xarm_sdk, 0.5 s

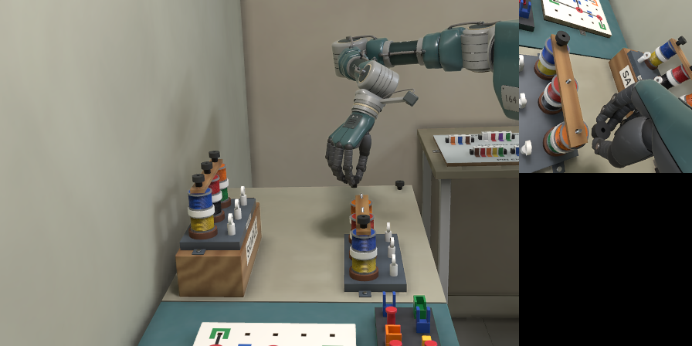R 473 -101 165, 0 0 -100, 95 31 0, 16, tips 14 31 124, 22 63 126, 4 61 124, -12 56 121, -28 58 109. Base. Camera 1220 1091 620, -38 -87 -30, -91 42 -6
arm.set_servo_cartesian([473.1, -101.0, 164.9, 179.9, 0.3, 108.2])
arm.set_gripper_position(145)
arm.move_thumb(14.2, 30.8, 124.2)
arm.move_index(21.5, 63.0, 125.9)
arm.move_middle(3.7, 61.2, 124.5)
arm.move_ring(-12.3, 56.0, 121.4)
arm.move_little(-27.5, 58.0, 108.8)
base.move(0.0, 0.0, 0.0)

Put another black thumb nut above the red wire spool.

arm.set_servo_cartesian([509.3, -13.2, 168.1, 179.7, 0.4, 108.2])
arm.set_gripper_position(14)
arm.move_thumb(16.6, 43.9, 120.3)
arm.move_index(21.0, 52.8, 122.9)
arm.move_middle(3.9, 59.5, 124.1)
base.move(0.0, -0.1, 0.0)
